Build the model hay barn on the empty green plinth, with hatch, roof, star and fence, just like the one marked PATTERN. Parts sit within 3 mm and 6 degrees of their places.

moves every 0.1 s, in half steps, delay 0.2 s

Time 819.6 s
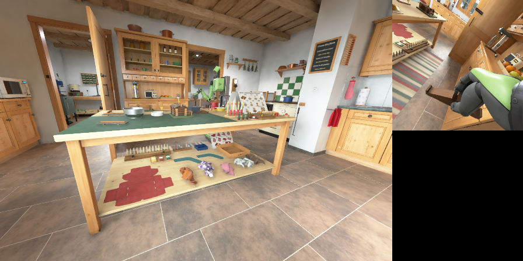C515 R499525939500600499406500466015t516532624i523562625m506562625r490543556e573526964

hold
hold
hold
hold
hold
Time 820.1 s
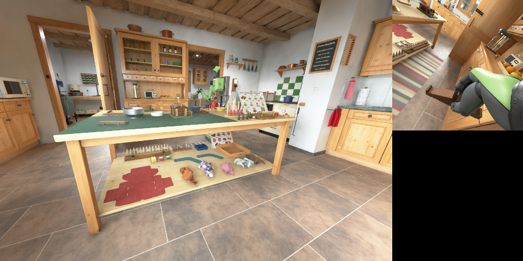C515 R498525939500600499406500466015t516532624i523562625m506562625r490543556e571526963

hold
hold
hold
B502500500
B506500501
B512500501
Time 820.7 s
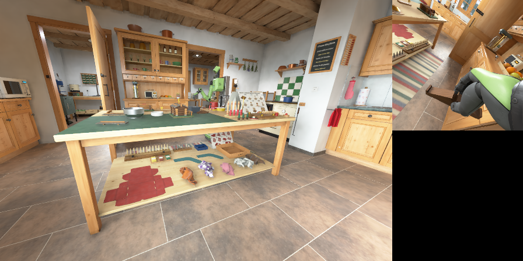C515 R498525938500600499406500466015t516532624i523562625m506562625r490543556e571526963

Rt500515495m500494498 B517500502
B522500502
B527500502
B533500502
B538500504
